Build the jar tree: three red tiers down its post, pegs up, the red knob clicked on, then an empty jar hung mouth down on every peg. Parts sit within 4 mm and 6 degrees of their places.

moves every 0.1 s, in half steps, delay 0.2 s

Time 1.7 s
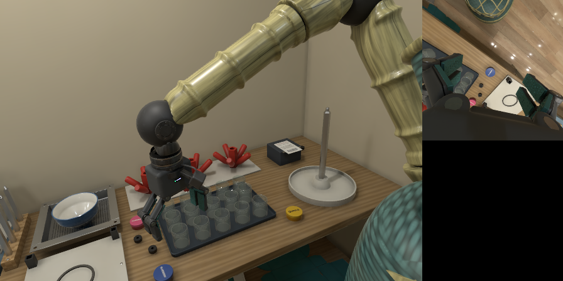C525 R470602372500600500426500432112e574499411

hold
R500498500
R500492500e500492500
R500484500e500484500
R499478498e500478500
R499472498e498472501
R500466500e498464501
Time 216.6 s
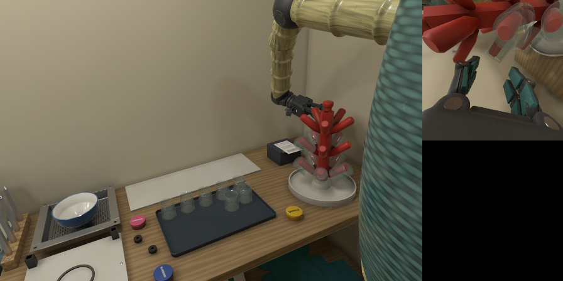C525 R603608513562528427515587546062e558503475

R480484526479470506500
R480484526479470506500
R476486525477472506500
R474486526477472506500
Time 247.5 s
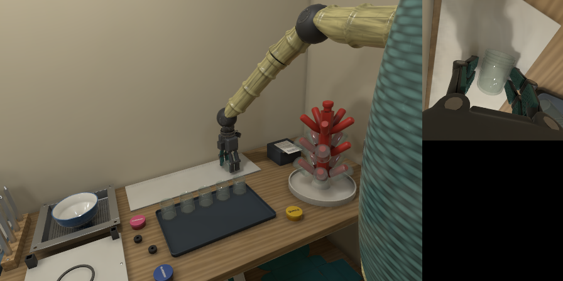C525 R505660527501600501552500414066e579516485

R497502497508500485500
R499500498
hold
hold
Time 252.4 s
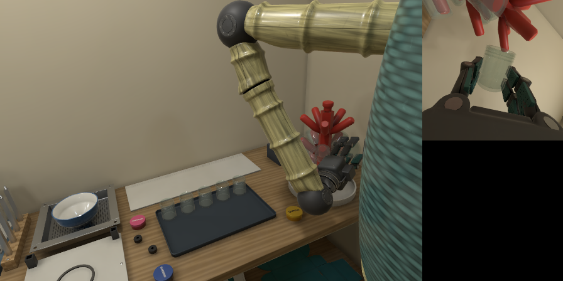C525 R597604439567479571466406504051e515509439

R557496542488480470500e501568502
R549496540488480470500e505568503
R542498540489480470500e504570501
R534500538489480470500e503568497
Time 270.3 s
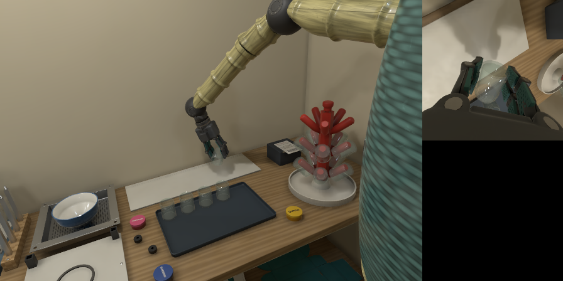C525 R496638518536593500587467463050e553504472

R589434500513500465500e498444484
R589436500512502468500
R589436500512502468500
R587434501512502470500
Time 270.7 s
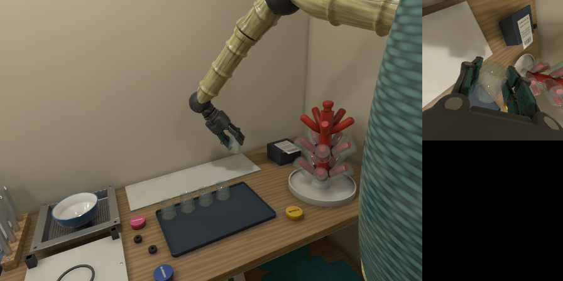C525 R515624518558581509576450459050e552491469

R587434501511502472500
R589436500511504472500
R590436502511504472500e506460486
R588436502511504474500e509462487
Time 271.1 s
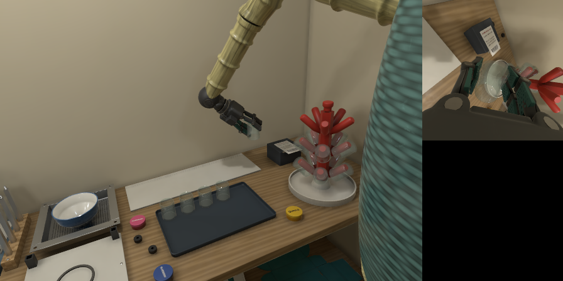C525 R534611518574566514563439453050e552479464

R590436502510504475500e509462487
R589438500510504475500e506464486
R589438500510504476500e506466486
R587440499510506476500e507470488
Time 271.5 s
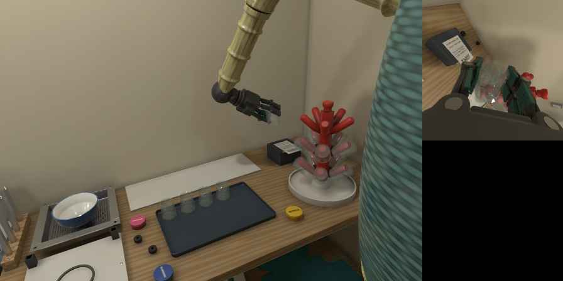C525 R554597519585549517550432446050e554470461

R587442499510508476500e507474490
R588450494510508476500e504484493
R580460490508508477500
R554480485507508481500
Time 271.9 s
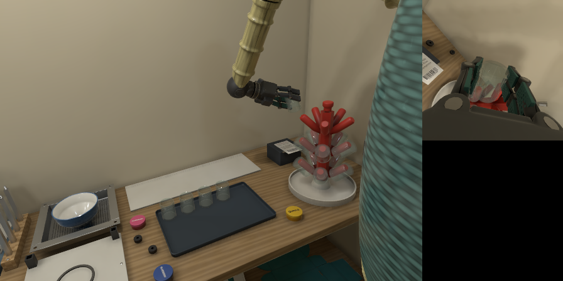C525 R571586519592535517538429440050e556462459

R527496484504506486500
R507502490
R501502496
hold
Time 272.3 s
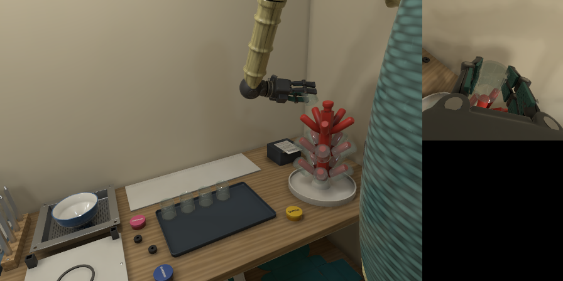C525 R586579516597519513523428434050e555462458

hold
R500504492
R500514484499500498500
R501528473
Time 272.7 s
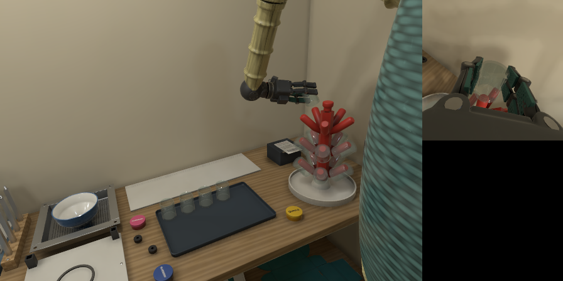C525 R586580515598518512522428434050e555463458

R504538462499498498500
R507542459e489522505
R506538463
R507536471
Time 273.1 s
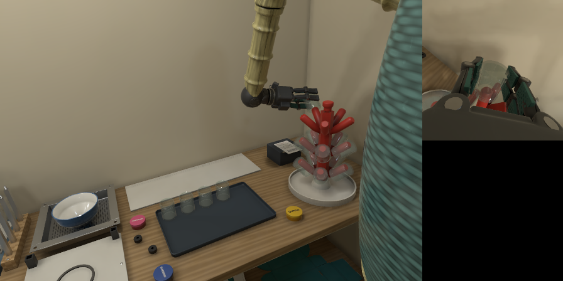C525 R586584511598517513521428434050e552466458

R503530481
R501520489
R500512494
hold
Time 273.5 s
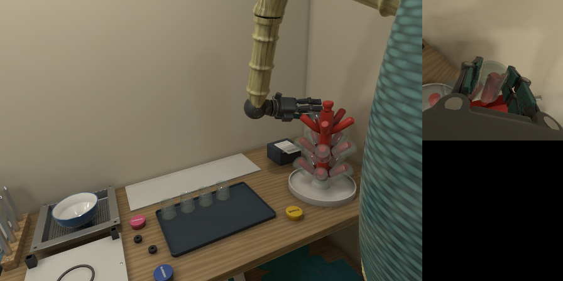C525 R588594504598517513521428434050e550471459

hold
hold
R499498498500500500512
hold
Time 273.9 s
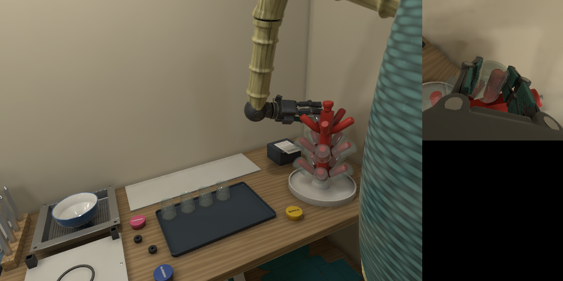C525 R588595503598517513522428434050e549472459

hold
R500500500
hold
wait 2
R490492503
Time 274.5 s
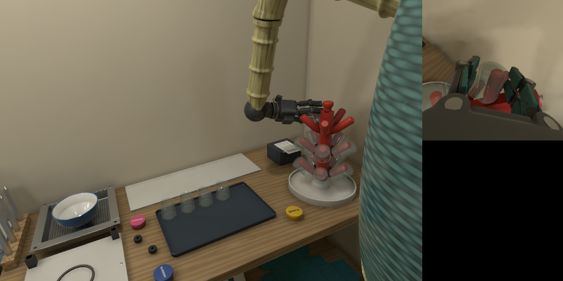C525 R588595503598517513522428435062e549472459

R478482510
R460468520
R445460528e497484490
R433464527504500507500e499480490
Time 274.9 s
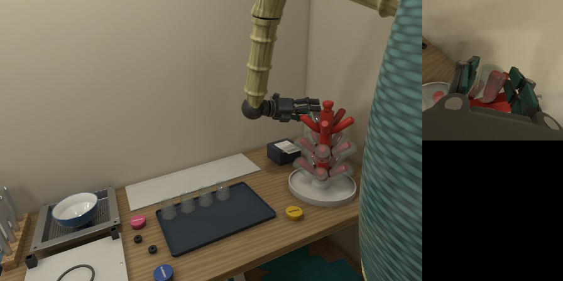C525 R585593505598517513522428435062e549471458

R425480523509500516500e499482488
R414504513512500522500e490494488
R408524505513500523500e483508490
R405536495513500523500e477516492
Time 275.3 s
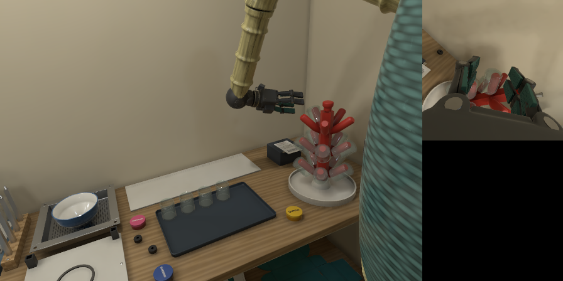C525 R569587510596525514527433431062e548467456

R407542488513502523500
R410542482512502522500
R411544477510502520500
R411546473510502520500
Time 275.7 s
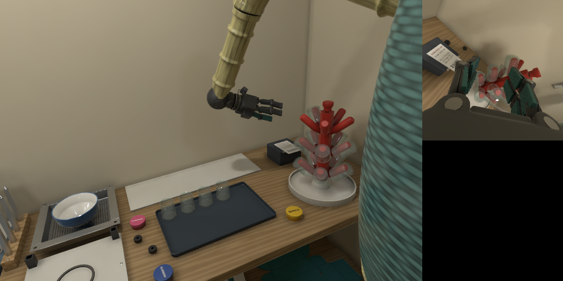C525 R548595509590540516537445425062e543470454

R413544470512504522500e474524489
R414546466512504522500e474524489
R419546462510504520500e470524483
R419546456512504522500e469520479
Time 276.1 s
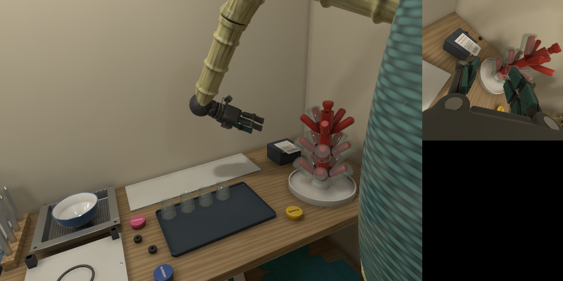C525 R529605503584551518543458420062e536476451

R423546453512506522500
R424546451512506522500
R429548447512506522500
R434552442512506522500
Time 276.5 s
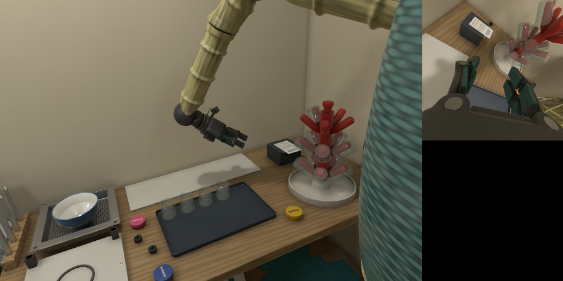C525 R511615493576562520545473415062e529482446

R438552441515508523500e470518473
R450556446515508523500
R462558454514508521500
R480548472511506516500
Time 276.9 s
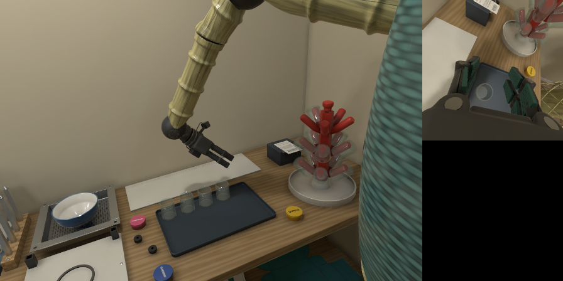C525 R496627480566572523543489410062e521486440

R492530488505504511500
R499514496502502506500
hold
R500500500
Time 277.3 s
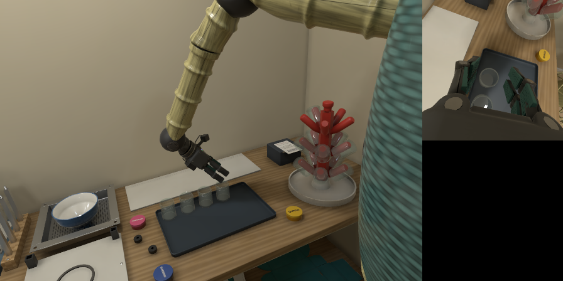C525 R492636475559576526540500408062e517490436

R500500500
R502502499
R502512499
R502526499
